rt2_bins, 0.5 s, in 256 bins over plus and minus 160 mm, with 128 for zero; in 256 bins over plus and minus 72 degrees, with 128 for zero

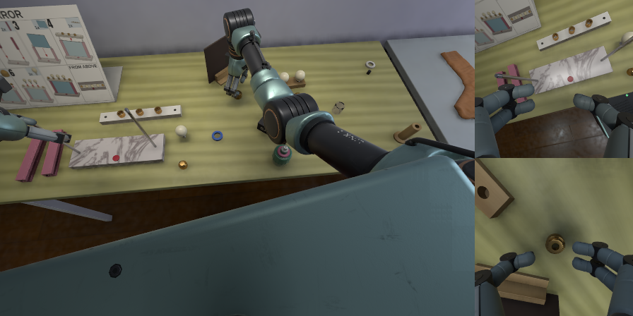R 650 -161 42, -1 0 -100, -74 67 0, 47, tips 0 -33 130, 12 31 131, -12 31 131. L 462 341 232, 42 -5 -91, -47 -86 -18, 49, tips 0 34 129, 12 -32 131, -12 -32 131. Base. Camera 113 -14 630, 40 -11 -91, -26 -97 0

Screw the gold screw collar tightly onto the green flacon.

0 128 129 119 128 128 128 170 128 129 128 128 126 128 128 126 128 128 128 128 128 128 128 156 128 128 128 128 128 128 128 128 128 128 128 128
